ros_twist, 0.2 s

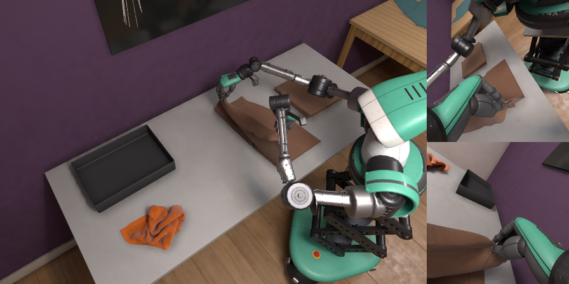R 738 -260 151, 22 12 -97, 86 45 26, 1, tips 15 37 126, 22 53 126, 3 52 127, -13 49 123, -28 49 109. L 427 -22 247, 13 21 -97, 51 83 25, 0, tips 16 -38 125, 21 -52 126, 3 -48 125, -12 -48 122, -28 -49 110. Base. Camera 483 834 1279, 16 -58 -80, -96 -26 0

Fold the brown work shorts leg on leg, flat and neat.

right_twist: {linear: {x: 0.000, y: 0.000, z: 0.000}, angular: {x: 0.00, y: 0.00, z: 0.00}}
right_gripper: {position: 0.000}
right_thumb: {thumb_x: 0.000, thumb_y: 0.000, thumb_z: 0.000}
right_index: {index_x: 0.000, index_y: 0.000, index_z: 0.000}
right_middle: {middle_x: 0.000, middle_y: 0.000, middle_z: 0.000}
right_ring: {ring_x: 0.000, ring_y: 0.000, ring_z: 0.000}
right_little: {little_x: 0.000, little_y: 0.000, little_z: 0.000}
left_twist: {linear: {x: 0.000, y: 0.000, z: 0.000}, angular: {x: 0.00, y: 0.00, z: 0.00}}
left_gripper: {position: 0.000}
left_thumb: {thumb_x: 0.000, thumb_y: 0.000, thumb_z: 0.000}
left_index: {index_x: 0.000, index_y: 0.000, index_z: 0.000}
left_middle: {middle_x: 0.000, middle_y: 0.000, middle_z: 0.000}
left_ring: {ring_x: 0.000, ring_y: 0.000, ring_z: 0.000}
left_little: {little_x: 0.000, little_y: 0.000, little_z: 0.000}
cmd_vel: {linear: {x: 0.000, y: 0.000}, angular: {z: 0.00}}
